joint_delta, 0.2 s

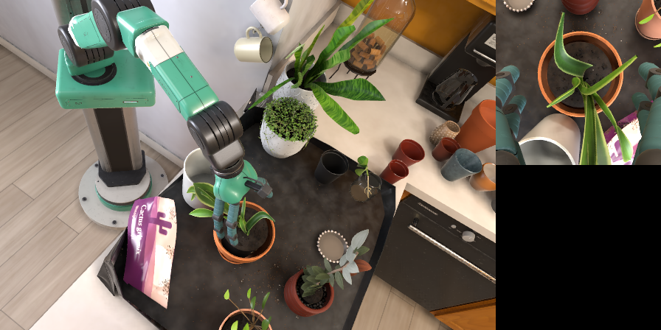R joints -26 41 57 12 58 69, 659 344 220, 29 34 -90, 68 -73 -6, 125, tips 19 -70 147, 18 71 147, -18 71 147, -18 -71 147. Torso joints 805. Camera 916 149 891, -47 28 -84, 21 96 20

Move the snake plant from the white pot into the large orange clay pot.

R507488450496562507502t500495500i500503500m500503500r500497500
